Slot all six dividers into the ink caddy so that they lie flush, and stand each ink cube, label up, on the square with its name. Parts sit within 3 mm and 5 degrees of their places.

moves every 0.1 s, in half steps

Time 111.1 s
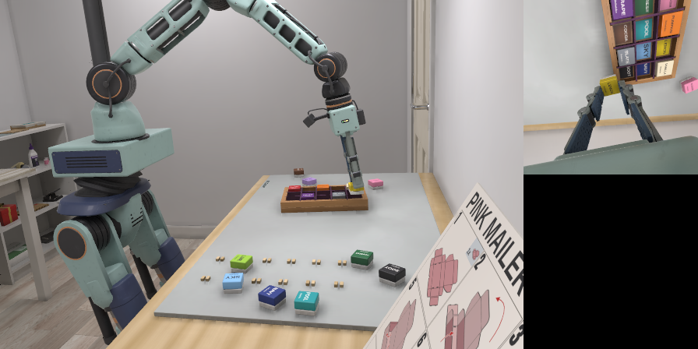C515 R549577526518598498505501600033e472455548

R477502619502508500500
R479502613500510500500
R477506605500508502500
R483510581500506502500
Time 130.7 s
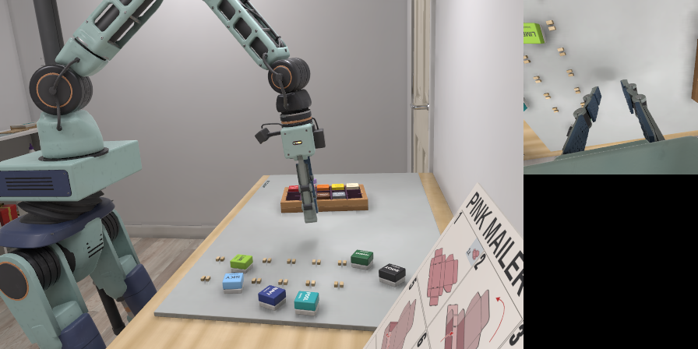C515 R516579474509600500517499599044e454448501

R479500377500508506500
R477500375500508506500
R479500373500508506500e513524438
R479500371500510506500e513528438
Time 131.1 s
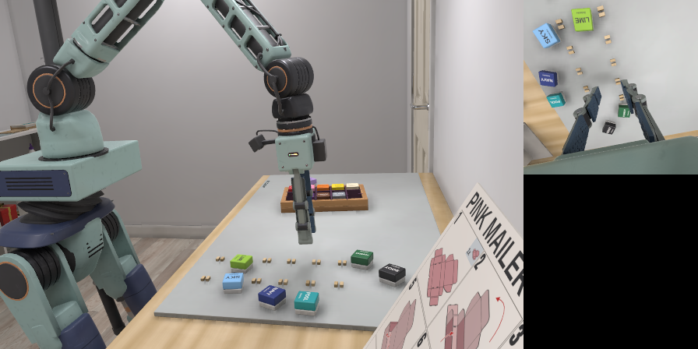C515 R512579450506600500522499597044e456451486

R479502373500510506500e511532434
R479506379500508504500e509538434
R479512385500508504500e509542436
R486520415500506502500
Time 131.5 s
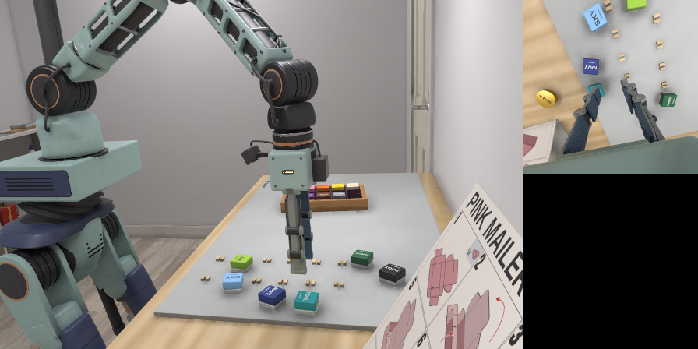C515 R508580422501600500529499596044e458460471

R490522444498504502500
R497514478
R500504494
hold
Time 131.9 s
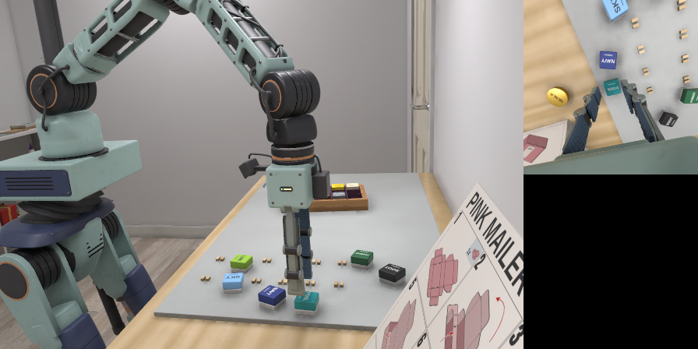C515 R506583412500600500531500595044e459464467

R500500500500500500500
hold
R502502502
R506508502
R512516501
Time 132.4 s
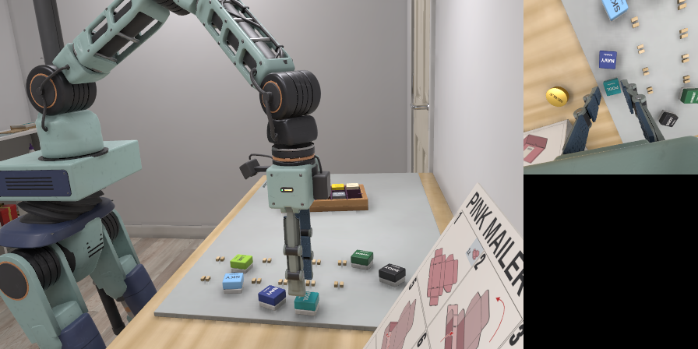C515 R506584412500600500531500595044e459465466

R510522500
R506522500
R502518500
R500514500
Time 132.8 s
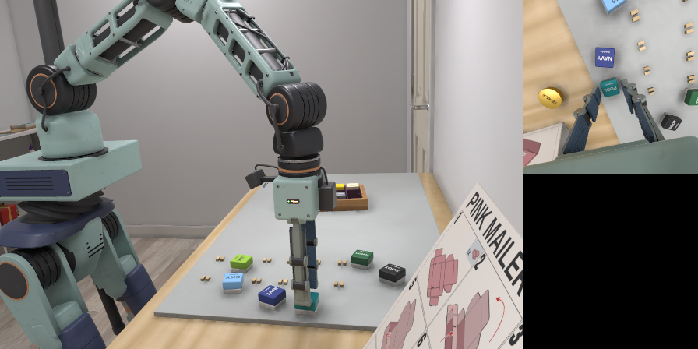C515 R508589412500600500531500595044e461468466

R500510498
R500506498500500500482
hold
hold
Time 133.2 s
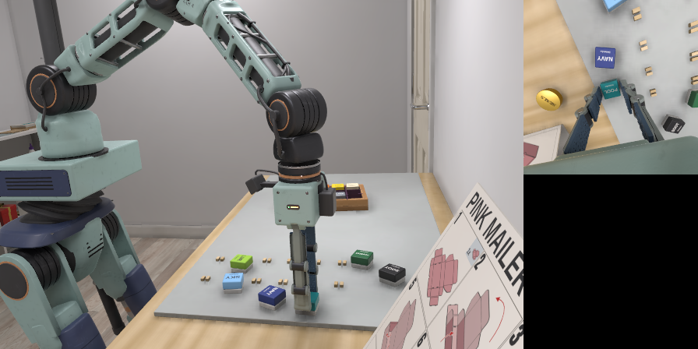C515 R508590412500600500531500595035e461469465

hold
hold
hold
R500498502500500500492
R500486502
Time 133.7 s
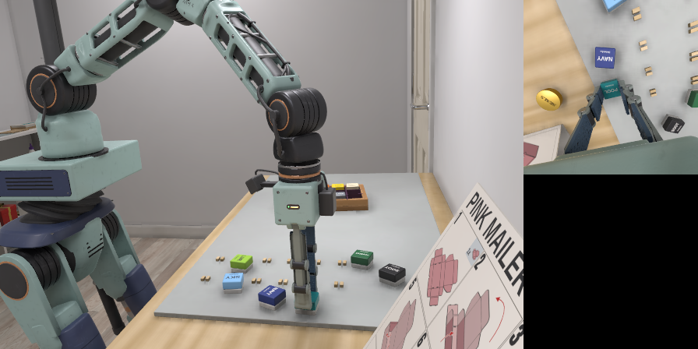C515 R508590412500600500531500595033e461469465

R502470506500498500500
R507456528500490500500
R510450554500480500500
R518454587500468500500
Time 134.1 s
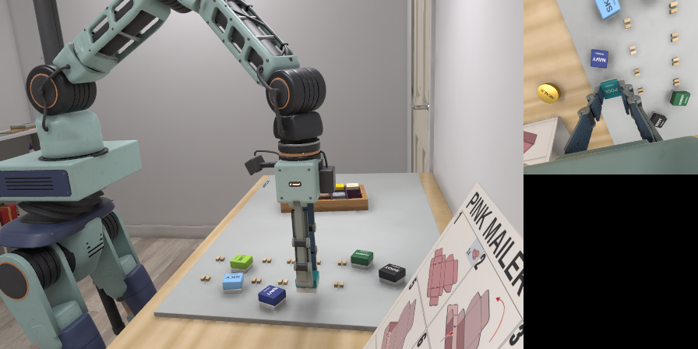C515 R509581418501600500524500597033e459462470

R523468611500458502500
R525484621500454502500e495468566
R525496623502454502500
R525500625502454500500
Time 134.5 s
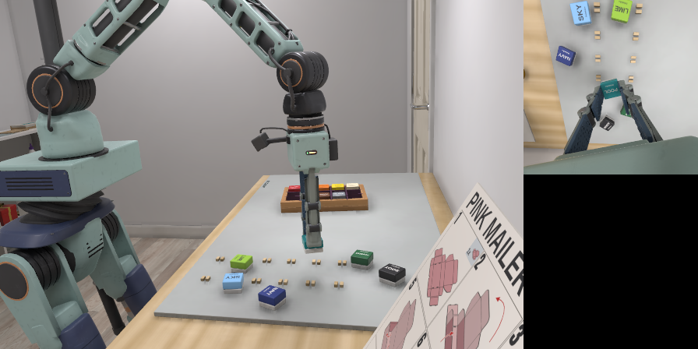C515 R514577444500600500490500600033e457454483

R525500625500454500500
R525500623500454500500
R525500623502454500500
R525500625502454500500
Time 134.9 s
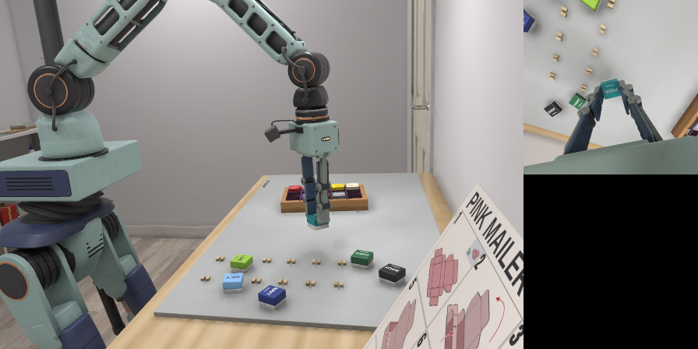C515 R520577471500600500456500590033e457451495

R525500623502454500500e502502552
R525500625502452500500
R525500625500454500500
R525500623500454500500
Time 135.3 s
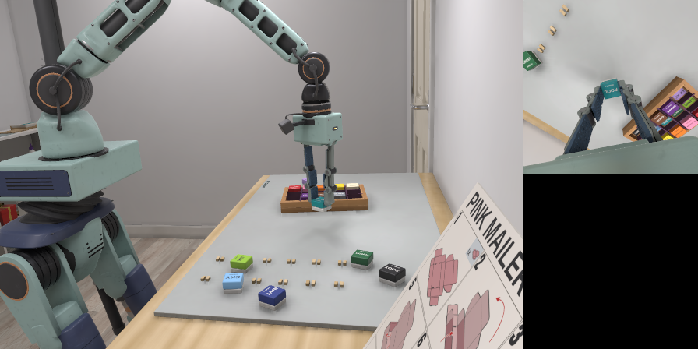C515 R525577498500600500427500569033e457452506

R527500625502454500500
R525500623502454500500
R525500623500454498500
R523502619500456498500
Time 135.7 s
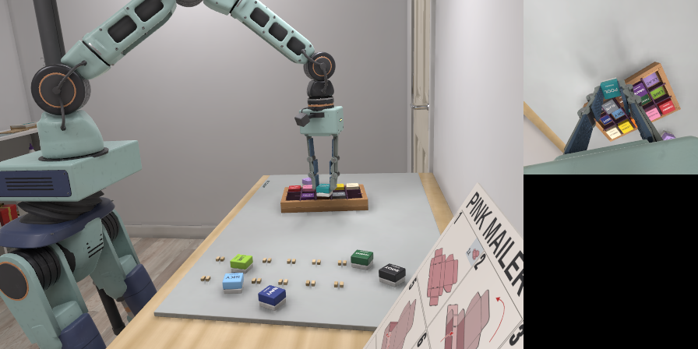C515 R530577526500600500408500539033e459457516

R521504607502460500500
R516508583502470500500
R512512557502478498500
R505508530
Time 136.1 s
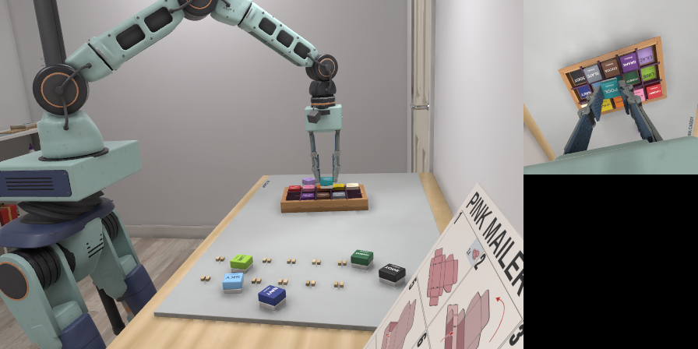C515 R534579545500600500401500515033e462464522

hold
R500498500500500500500
hold
hold
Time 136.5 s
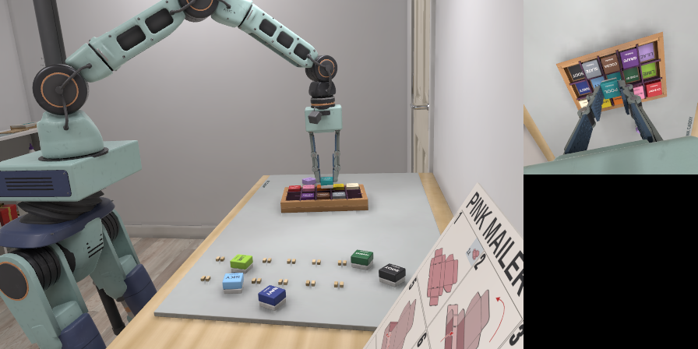C515 R534579546500600500401500514033e462465523

R490510498498500502500
R482518497498498504500e497504512
R486522499e499506512
R496520500e504508506
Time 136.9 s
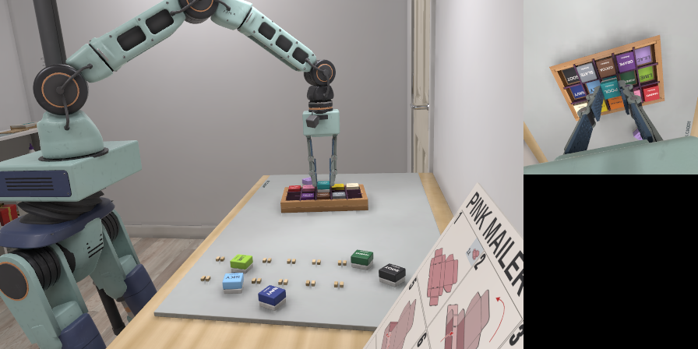C515 R531582546498600499401499513033e462465525

R500520500e506510502
R500518500e504510500
R500516500e504508500
R500512500e504506500
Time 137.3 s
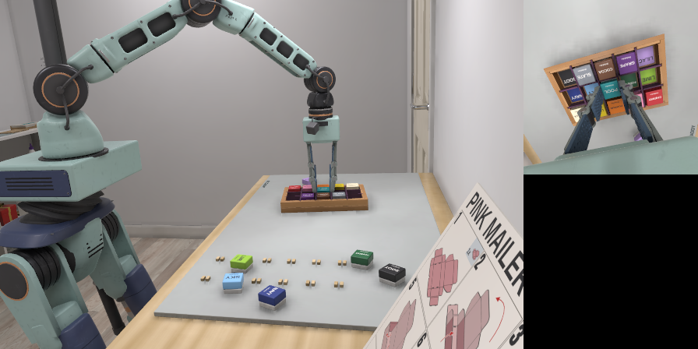C515 R531586546498600499401498513033e463467525

hold
R500502500
R500502500
hold
R500502500500500500510
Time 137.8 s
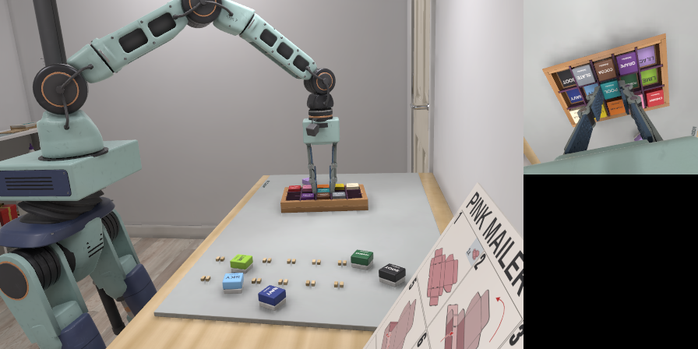C515 R531587546499600500401499513033e463468525

R500502500500500500508
hold
hold
R500500500498500500503
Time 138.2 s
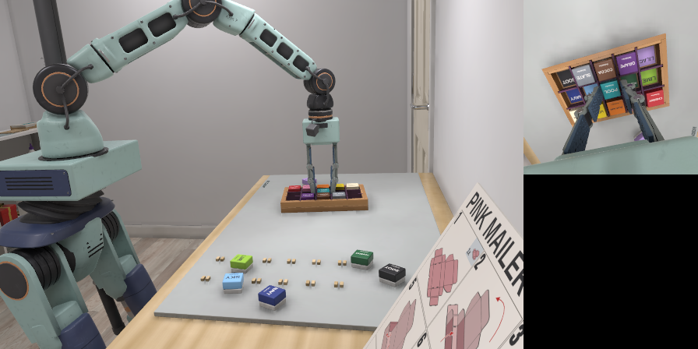C515 R531587546499600500401499513041e463468525

R500492500
R500484502500502500500
R499474514500508500500
R497470534500518500500
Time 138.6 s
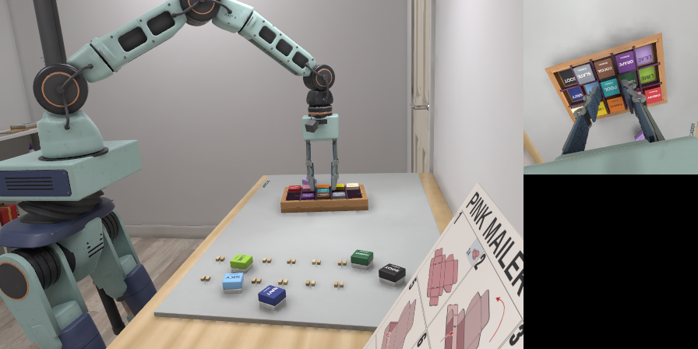C515 R531584546499600499401499514044e462466526

R493474564500536498500
R490482590500552498500
R487492610500562500500
R487502620500568498500
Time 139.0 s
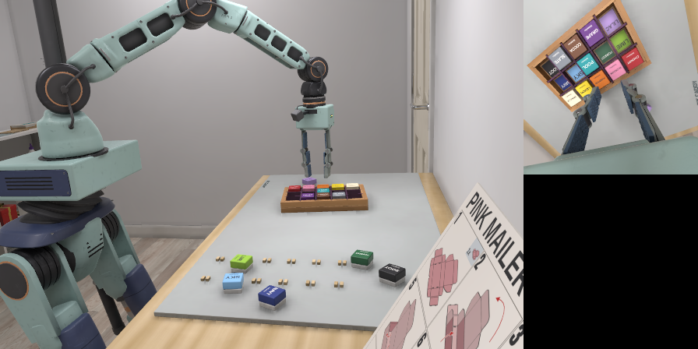C515 R529579565499600499413500549044e458468536

R487510622500568498500
R487516610500564498500
R491524580502548498500
R494528552502530498500
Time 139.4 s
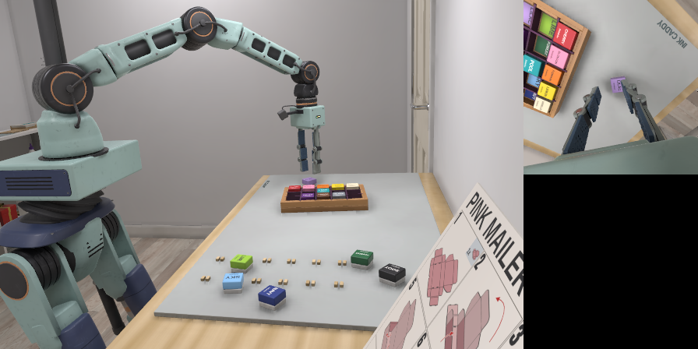C515 R526582588500600499443501582044e455480550

R497518524502514500500
R500506506
hold
R500500498500500498500
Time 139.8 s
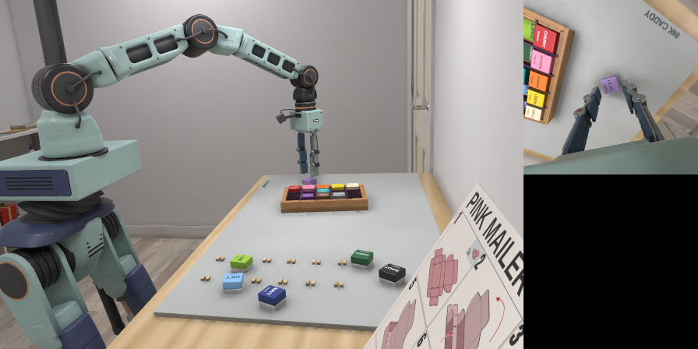C515 R526585591500600500449500586044e456483551

R500500500
R500498500500500500500
hold
R500502500
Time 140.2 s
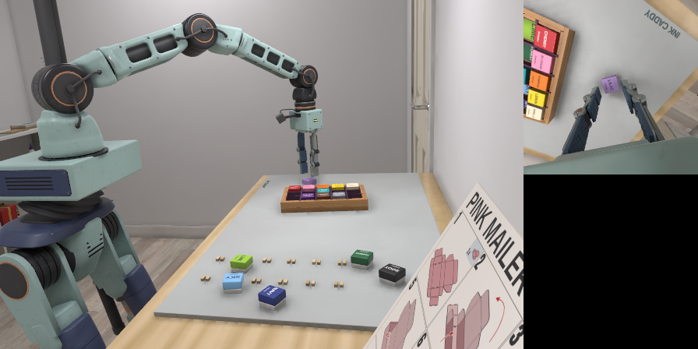C515 R526585591500600500449500586044e455482551

R500512500
R500522498502500502500
R500524498
R500518500
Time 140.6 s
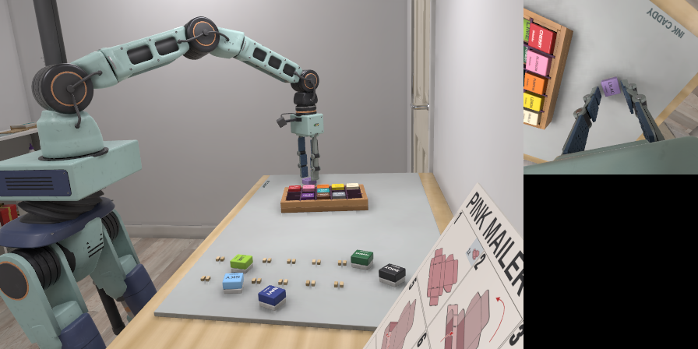C515 R526588591499600500449499586044e456485551

R500512502
R500506500500500500482
hold
hold
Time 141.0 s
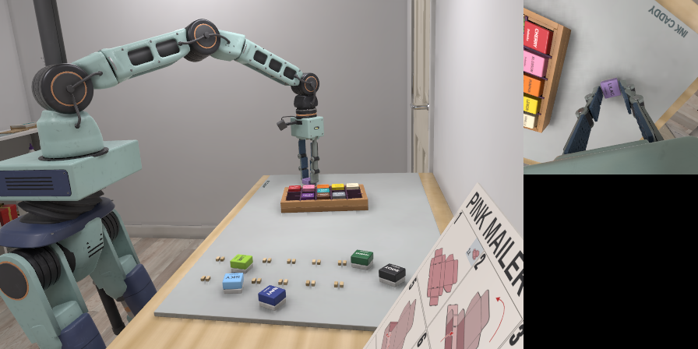C515 R526590591499600500449499586034e457486551

hold
hold
R500500500500500500492
R500498500
R500486500
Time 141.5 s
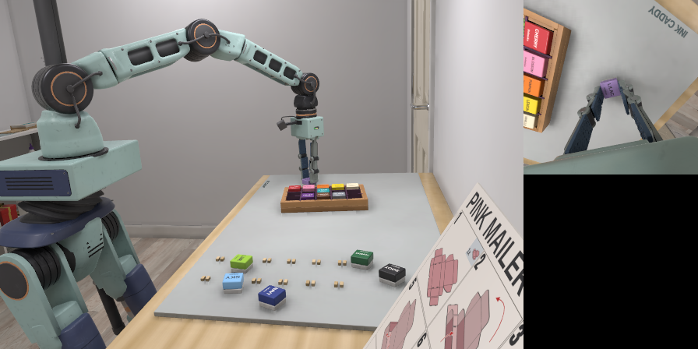C515 R526590591499600500449499586033e457486551

R498468494500502500500
R491454470500512500500
R482448441500522500500
R472454411500532500500e469406475
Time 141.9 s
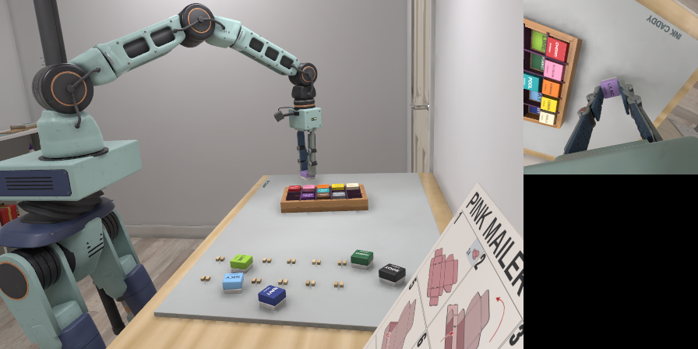C515 R524581584500600501457499590033e454474548

R465468388498540500500
R461484378498544502500
R461496376498544502500
R463504380498542502500
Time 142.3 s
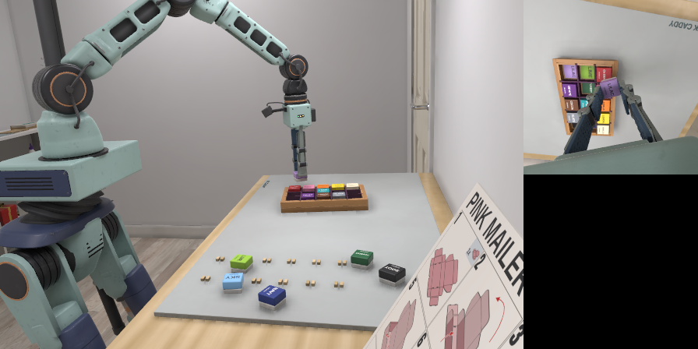C515 R516577559500600501487499599033e448456540

R465504388498540502500
R472508413498532502500
R481512441500522502500
R491508472498510500500
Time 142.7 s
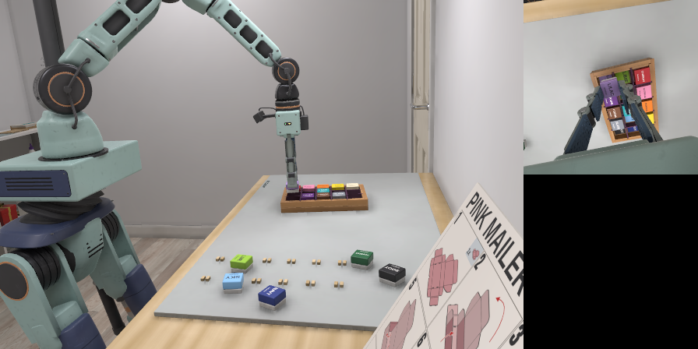C515 R510579540500600501512499599033e446450533

R498502490
hold
hold
hold
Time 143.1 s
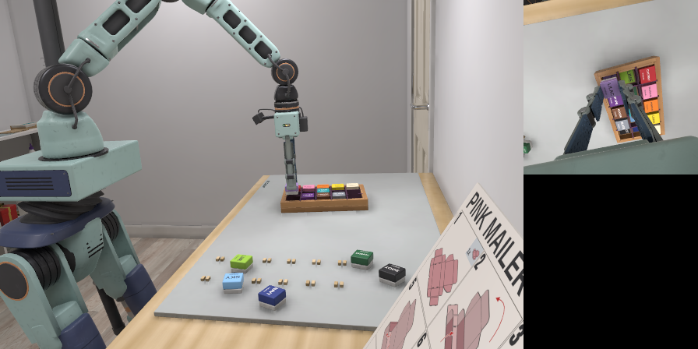C515 R510579538500600500513500599033e446449533

R502508500502500502500
R502516502504502502500
R502520502502502502500
R500520500
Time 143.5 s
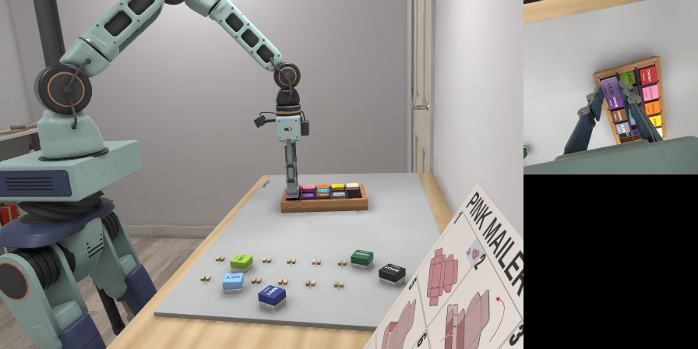C515 R510582538498600501514499599033e448451533

R500520500
R500518500
R500516500e504510508
R500514500
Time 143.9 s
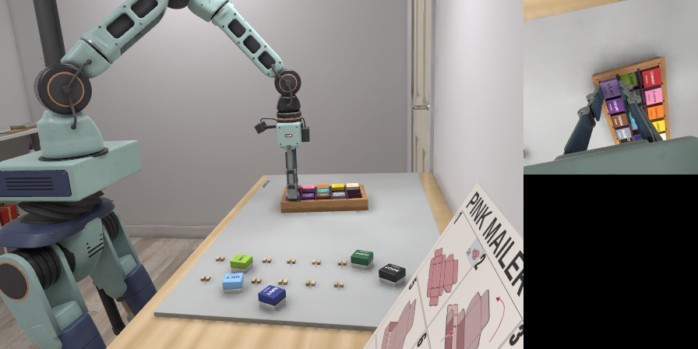C515 R510586538498600501514499599033e450454534

hold
R500502500
hold
hold
R500502500500500500510
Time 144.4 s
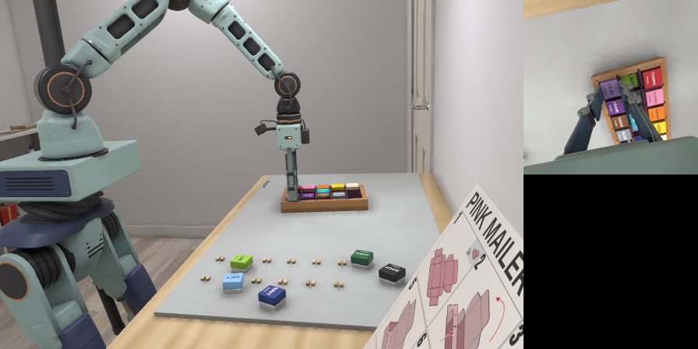C515 R510587538499600501514499599033e450454534

R500502500500500500508
hold
hold
R500496498500500500503
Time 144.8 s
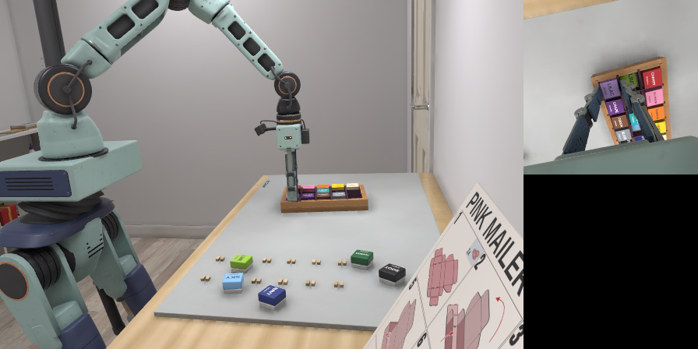C515 R510587539499600501514499599041e450454534

R500488500
R498478494
R493474482
R486474459500504500500
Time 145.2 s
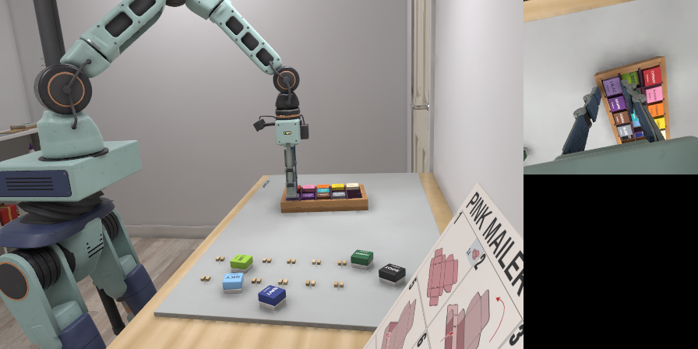C515 R509583537499600501514499599044e448451533

R477478437500508500500
R470486417500508500500
R462494402500508502500
R460498394500510502500
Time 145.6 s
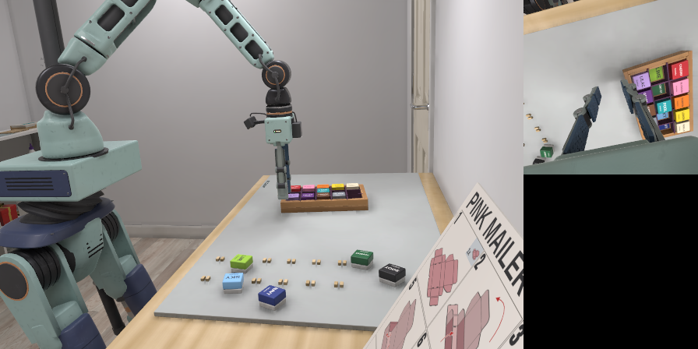C515 R503579519499600501520499598044e446444524

R459498388500510500500
R459500388498510500500
R459500390498512500500e496486456
R459500392498512500500
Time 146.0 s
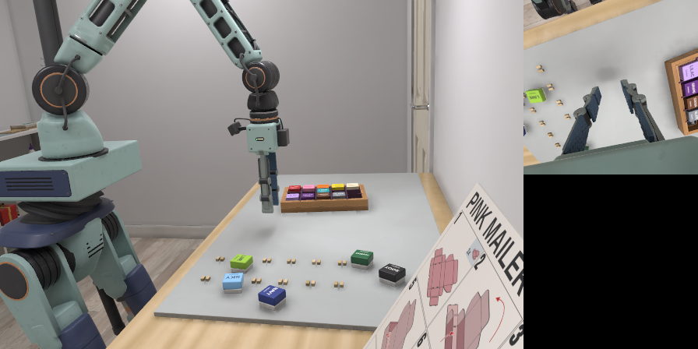C515 R494579495500600501528499596044e444440511

R459500392498510500500
R459502390498510502500
R461502390500510502500
R460506394498510500500
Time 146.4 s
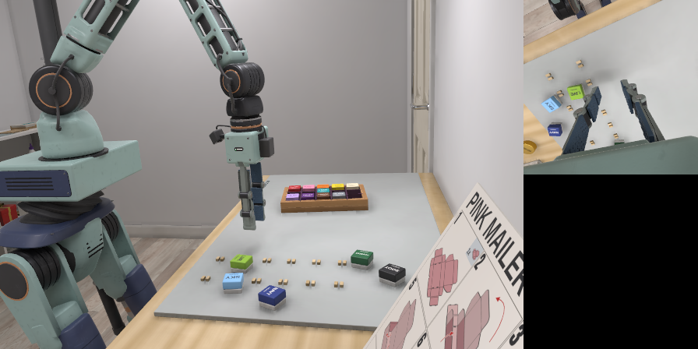C515 R485580471500600501535499594044e444438498

R462512404498510500500
R469520421498508500500
R480526445
R489522472500502500500
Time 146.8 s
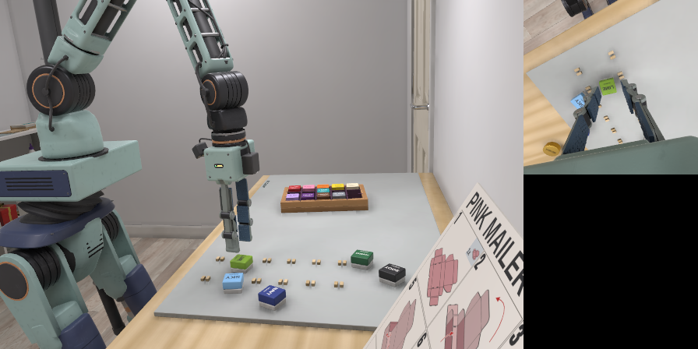C515 R479584453500600501540499592044e445440486

R496510490
hold
hold
R504506500498502502500
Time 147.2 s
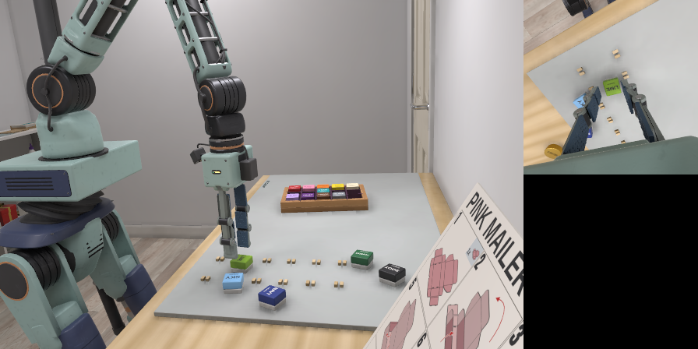C515 R478585452500600501541499591044e446441485

R508512500
R508516500
R506518500
R502516500
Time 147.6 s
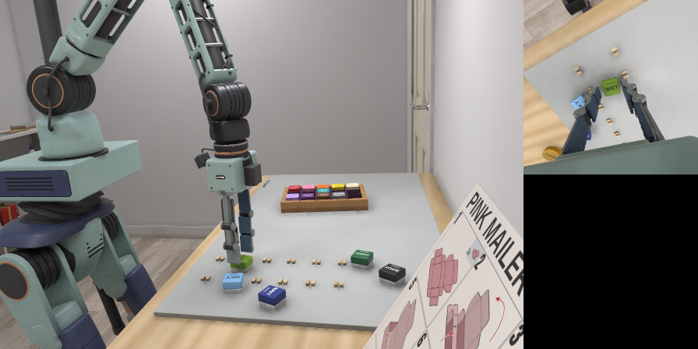C515 R480588452500600500542500591044e449444485

R500512500
R500508500
R500506500498500500482
hold
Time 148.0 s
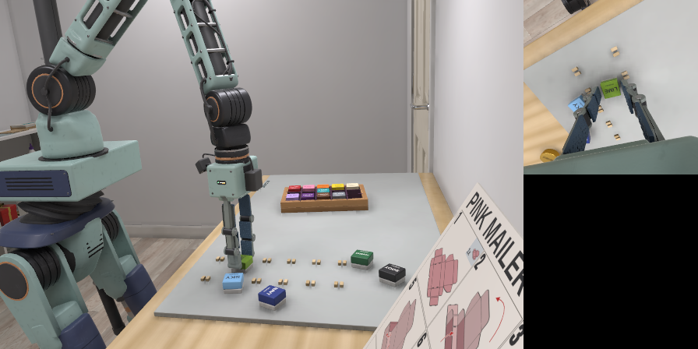C515 R480590452500600499542501591041e450445484

R498500502500500500500
R498500500
R500498500
R502486500500500500492
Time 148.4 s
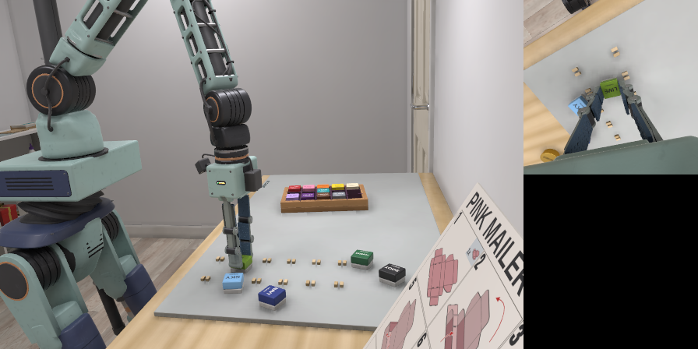C515 R480590452500600499542501591033e450445484

R502472506500498500500
R507458524500488500500
R516452545500474500500
R527456573500458502500e478474553
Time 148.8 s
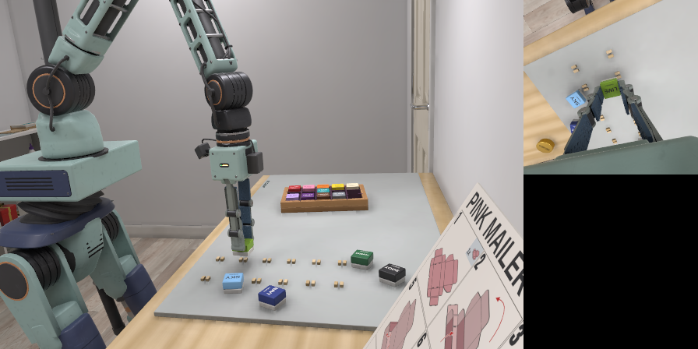C515 R481582457500600499532501595033e445439490

R534468598500446502500e484482555
R539482612500440500500e488490550
R537494612502438500500e496498542
R537500612502438500500
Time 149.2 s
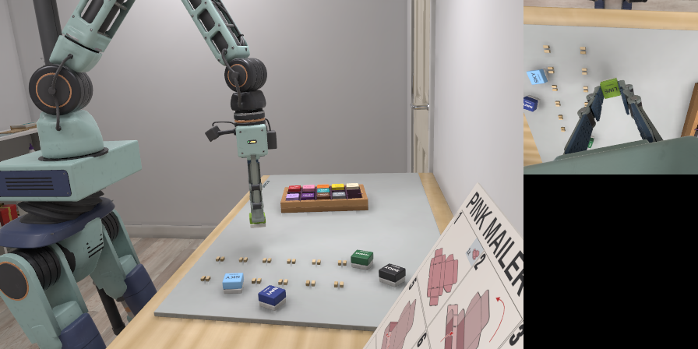C515 R489577480500600499488501599033e442437501

R539502614502438500500
R539502614500438500500
R537502616500438500500
R537502616502436500500
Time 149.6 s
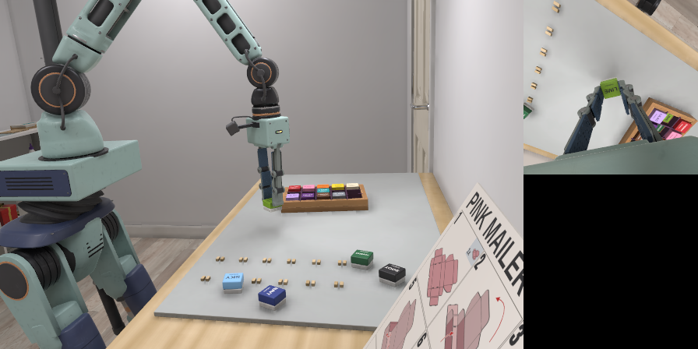C515 R496578502499600499449501586033e444439510

R539502614502436500500
R539500612502438500500
R539500616502438500500
R535504608502442500500
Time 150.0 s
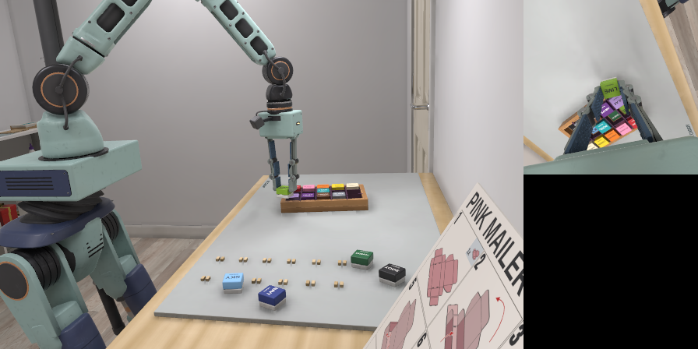C515 R505578527499600499414500552033e448444518

R532506599502446500500e520534537
R525510575502458500500
R516512553500470500500
R509508526502486498500
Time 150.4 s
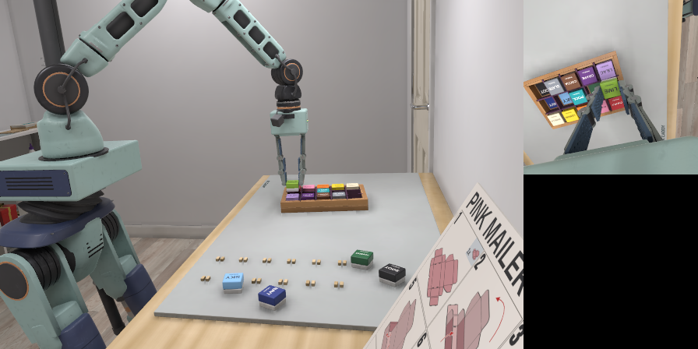C515 R511580548499600499401499515033e452451524

R504502506502496498500
hold
hold
R496504500
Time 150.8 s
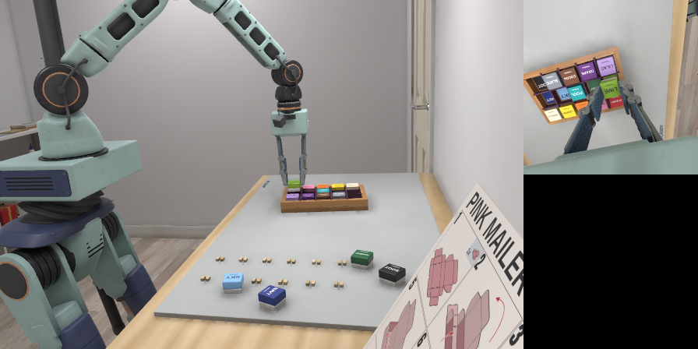C515 R512580549500600500401500513033e452451524

R494508498
R496514498500500498500
R500518498
R500520500
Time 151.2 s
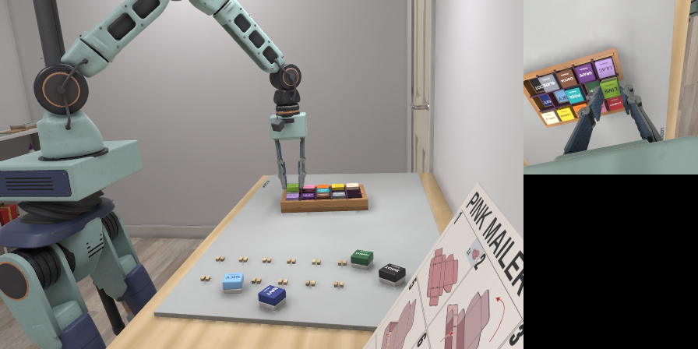C515 R511583548500600500401500513033e453452525

R500518500
R500516500
R500512500
R500508500
